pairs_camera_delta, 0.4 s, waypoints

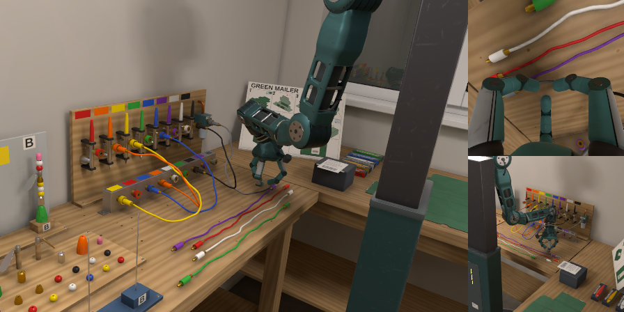R 95 92 1382, -11 94 31, -99 -7 -12, 24, tips 0 -20 136, 18 10 136, -18 10 137. Base. Camera 1403, 10 -94 -32

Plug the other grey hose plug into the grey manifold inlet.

position x=-1 y=+27 z=+12 rotation rx=+0.8 ry=-2.5 rz=-0.8 grip=-10 thumb thumb_x=+0 thumb_y=+3 thumb_z=-2 index index_x=-7 index_y=-4 index_z=-4 middle middle_x=+7 middle_y=-4 middle_z=-4 | base forward=+0 left=+0 turn_left=+0.0
